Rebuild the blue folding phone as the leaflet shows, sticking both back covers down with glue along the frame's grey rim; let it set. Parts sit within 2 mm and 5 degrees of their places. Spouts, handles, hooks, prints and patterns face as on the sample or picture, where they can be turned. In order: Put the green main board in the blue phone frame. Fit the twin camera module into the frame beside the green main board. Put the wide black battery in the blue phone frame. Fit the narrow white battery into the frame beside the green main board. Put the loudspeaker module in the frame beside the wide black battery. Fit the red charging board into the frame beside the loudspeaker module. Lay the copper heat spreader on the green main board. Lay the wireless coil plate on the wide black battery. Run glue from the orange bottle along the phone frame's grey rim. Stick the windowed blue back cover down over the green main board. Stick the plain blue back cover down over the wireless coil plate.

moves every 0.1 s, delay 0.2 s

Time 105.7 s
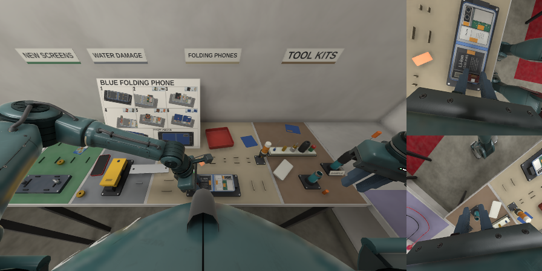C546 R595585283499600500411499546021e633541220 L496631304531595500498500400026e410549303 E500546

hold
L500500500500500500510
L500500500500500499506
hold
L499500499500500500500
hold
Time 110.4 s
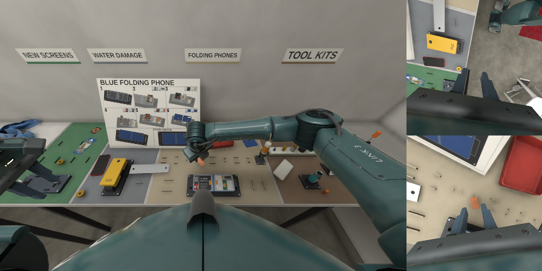C546 R497626335502596528580482557031e568557307 L403585284501600501498501400032e366548220 E500546

R500519505
R500511503
hold
hold
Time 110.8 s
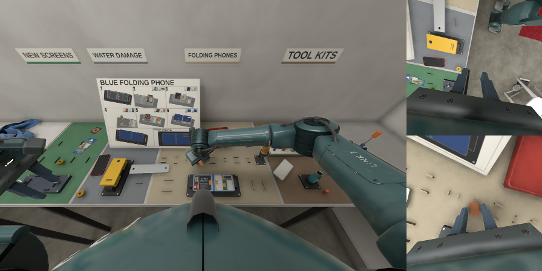C546 R498635337498596529581484557031e569562305 L403585284501600501498501400032e366548220 E500546

hold
R500500500
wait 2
R499501499
hold
R500500500
hold
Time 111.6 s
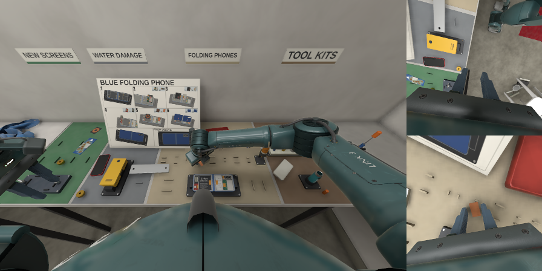C546 R497635337498596529581484557031e568563305 L403585284501600501498501400032e366548220 E500546

hold
R500500501
R501500502
hold
R500501501
R500502501
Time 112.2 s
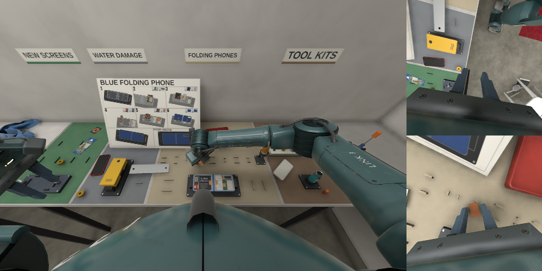C546 R498635338498596529581484557031e569563305 L403585284501600501498501400032e366548220 E500546

R500503500
R500503500
R500503500
R500502501
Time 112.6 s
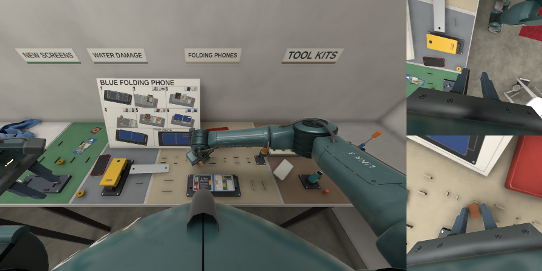C546 R498636338498596529581484557031e568563305 L403585284501600501498501400032e366548220 E500546

R500502501
R500502501
R500502500
hold
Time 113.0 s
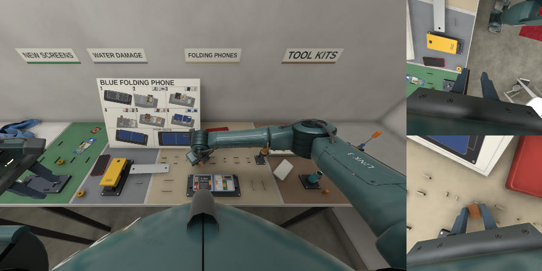C546 R498637338498596529581484557031e568564305 L403585284501600501498501400032e366548220 E500546

hold
R500501500500500500484
hold
hold
R500500501
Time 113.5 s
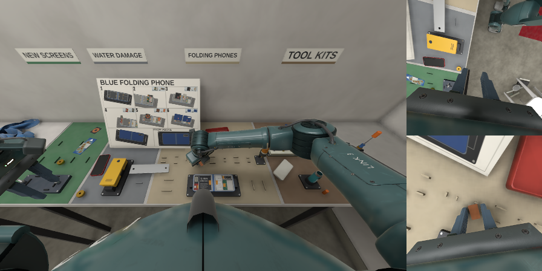C546 R498638338498596529581484557025e568564305 L403585284501600501498501400032e366548220 E500546

hold
R500500501500500500493
R500500501500500500504
hold
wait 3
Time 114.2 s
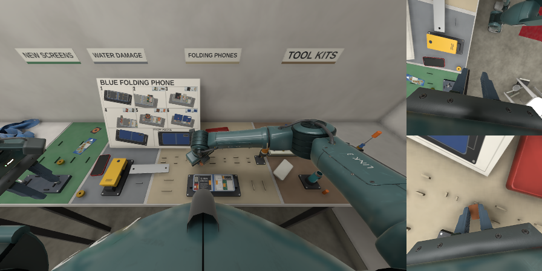C546 R498638338498596529581484557020e568564305 L403585284501600501498501400032e366548220 E500546

R500495498
R500488496
R501480493
R504474490500501500500e508485503
R514469482497508500500e515482502
R525470474493515500500
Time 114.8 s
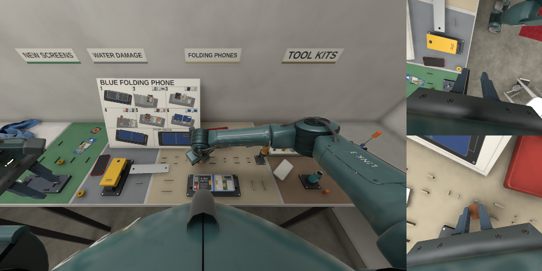C546 R498633337498596529581484557020e569562305 L403585284501600501498501400032e366548220 E500546

R534479468491520501500
R539490465490523502500
R540499464489525503500 L500500500
R538505465489525503500
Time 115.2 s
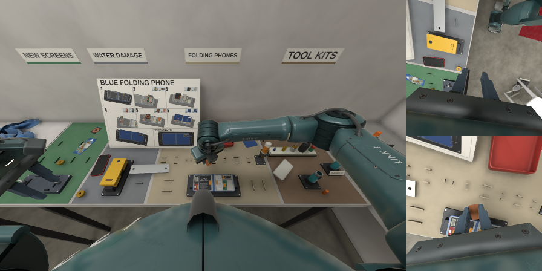C546 R507621327502598522590489542020e579556304 L403585284501600501498501400032e366548219 E500546

R534512468490522503500
R527516474492517503500
R516519484495510502500
R507518493498505501500
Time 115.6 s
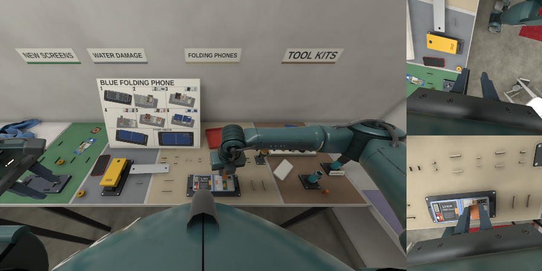C546 R523623312502600507600498509020e595559296 L403585284501600501498501400032e366548219 E500546

R502511498
R501504500
hold
hold
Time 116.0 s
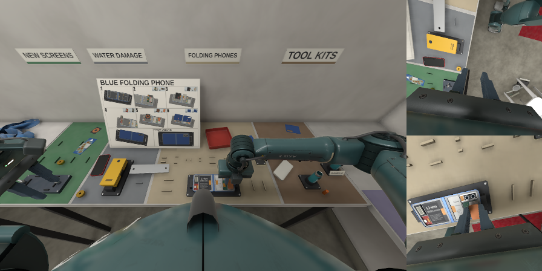C546 R527629307500600502600500499020e600563292 L403585284501600501498501400032e366548219 E500546

hold
R500502500
R500503500
R500504500
R500503500
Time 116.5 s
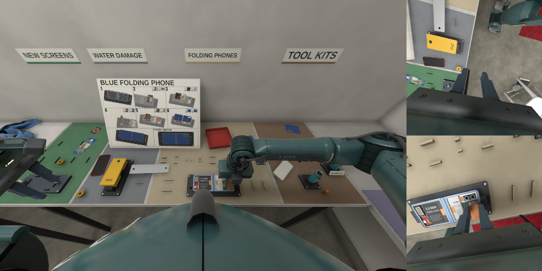C546 R527630307500600502600500499020e600563292 L403585284501600501498501400032e366548219 E500546

R500502500
R500502500
R500502500
R500502500
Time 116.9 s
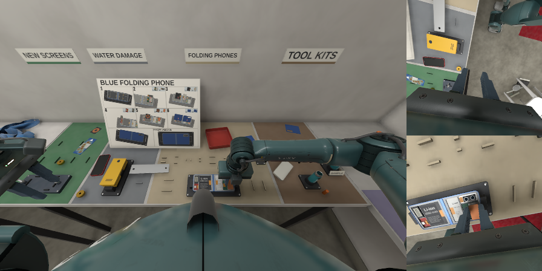C546 R527631307500600502600500499020e600564292 L403585284501600501498501400032e366548219 E500546

R500500500
hold
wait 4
R500500500500500500510
R500500501500500500506
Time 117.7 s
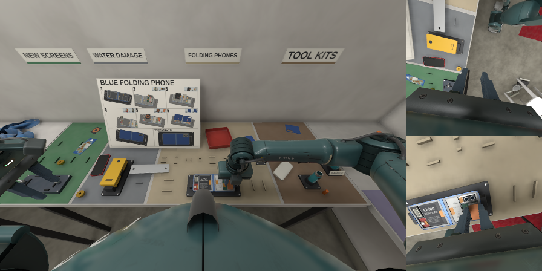C546 R527631307500600502600500499020e600564292 L403585284501600501498501400032e366548219 E500546

hold
hold
R500499500
R500496499
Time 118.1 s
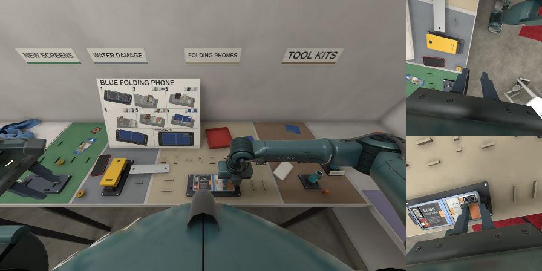C546 R527631308500600502600500499026e600564292 L403585284501600501498501400032e366548219 E500546

R500491500
R500485500
R500485500
R500491501
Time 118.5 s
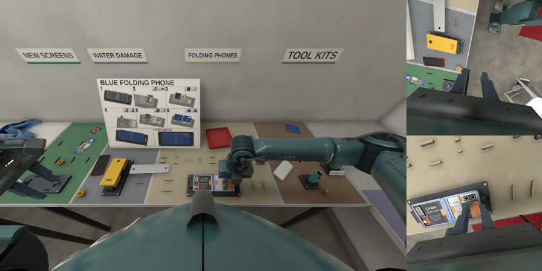C546 R527629307500600502600500499026e600563292 L403585284501600501498501400032e366548219 E500546

hold
hold
hold
R503489498 L498504502500493500518
R509478496 L496509505500485500500
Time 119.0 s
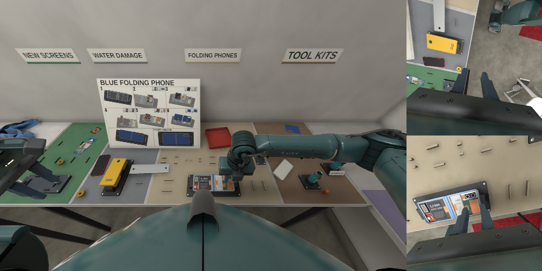C546 R527625308500600502600500499026e600561292 L403585284501600501498501400032e366548219 E500546

R523474494 L494514509500478500500
R538475491 L492518511500473500500
R547475488499500500500 L492520512499468500500
R550474487 L491521512499466501500
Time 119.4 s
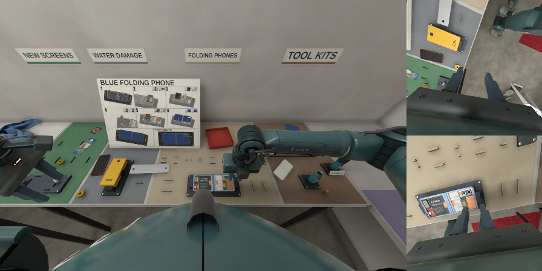C546 R532618306500600503600500499026e605557290 L402589286501600501518501402050e366547220 E500546

R550474486 L491521513500466501500e499500508
R551474486 L491521512500466500500
R550474485499500499500 L492519512500468500500
R550475484 L493518511500472500500
